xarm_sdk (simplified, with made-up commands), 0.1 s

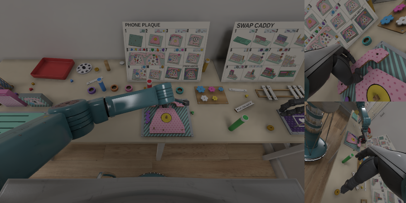R 320 -490 990, 0 0 -100, 34 94 0, 96, tips 15 -12 123, 21 106 124, 4 106 125. L 497 -64 814, -3 -3 -100, -100 4 3, 10, tips 18 -28 108, 18 -63 108, 6 -45 63. Base. Head 0 57. Camera 125 0 1388, 54 0 -84, 0 -100 0
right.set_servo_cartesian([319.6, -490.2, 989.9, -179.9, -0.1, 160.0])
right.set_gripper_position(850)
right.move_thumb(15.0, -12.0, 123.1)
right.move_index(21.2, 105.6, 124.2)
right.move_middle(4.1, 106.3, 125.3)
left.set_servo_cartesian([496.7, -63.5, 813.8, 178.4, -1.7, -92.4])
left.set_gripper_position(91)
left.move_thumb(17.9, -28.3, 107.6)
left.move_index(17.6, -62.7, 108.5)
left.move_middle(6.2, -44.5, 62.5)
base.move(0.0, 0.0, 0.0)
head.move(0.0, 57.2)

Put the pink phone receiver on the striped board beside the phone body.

right.set_servo_cartesian([319.5, -490.7, 989.8, -179.9, -0.1, 160.0])
left.set_servo_cartesian([496.7, -63.6, 809.8, 178.5, -1.8, -92.3])
left.set_gripper_position(0)
left.move_thumb(16.9, -40.3, 100.6)
left.move_index(20.0, -50.0, 102.0)
left.move_middle(6.2, -44.6, 62.4)
base.move(-0.1, 0.0, 0.0)
